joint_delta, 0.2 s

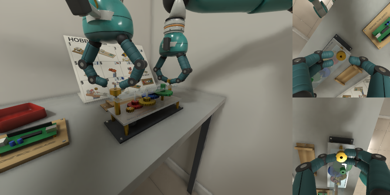R joints 96 81 -60 118 96 -92 -146, 455 -252 870, -1 -1 -100, -90 -44 1, 15, tips 0 -18 129, 12 15 130, -12 14 130. L joints 134 35 -89 104 -73 77 152, 396 -59 888, -1 0 -100, 55 83 0, 33, tips 0 26 129, 12 -25 131, -12 -25 131. Torso joints 375. Base. Camera 179 -38 939, 86 -38 -34, -40 -91 0

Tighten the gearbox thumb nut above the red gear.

R499498499501499501502485t500505498i500495498m500496499 L492496494502488491504501t500500500i500500500m500500500 B500500500
